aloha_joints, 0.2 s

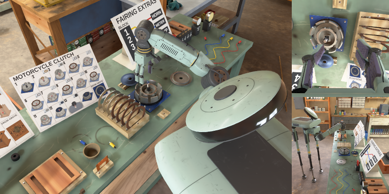R joints 55 113 -64 88 114 -114 19, 696 -48 1034, 1 0 -100, -42 91 0, 73. Torso joints 548. Base. Camera -126 378 1837, 62 -32 -72, -47 -88 -1
[0.958, 1.964, -1.122, 1.542, 1.987, -1.989, 0.330, 0.61, 0.548, 0.000, 0.000, 0.000]

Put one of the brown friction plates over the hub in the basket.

[0.964, 1.967, -1.081, 1.658, 2.045, -1.982, 0.056, 0.28, 0.548, 0.000, 0.000, 0.000]
